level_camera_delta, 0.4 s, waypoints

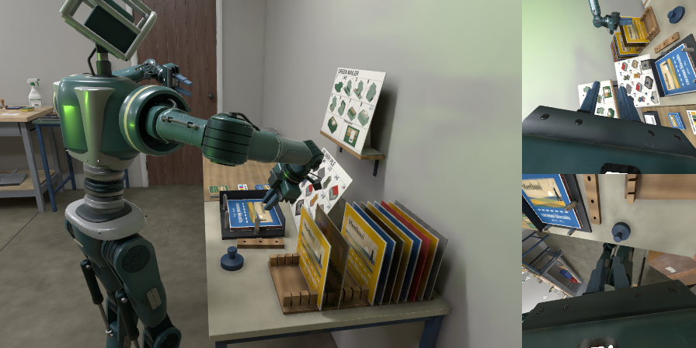R 34 410 872, -47 83 31, 24 46 -86, 15. L -272 130 1280, 81 30 -51, -14 93 33, 33. Base. Camera 651, 1 34 94, 100 -4 0

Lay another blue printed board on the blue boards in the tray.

R587441433502418458500 L500500500 B500500500
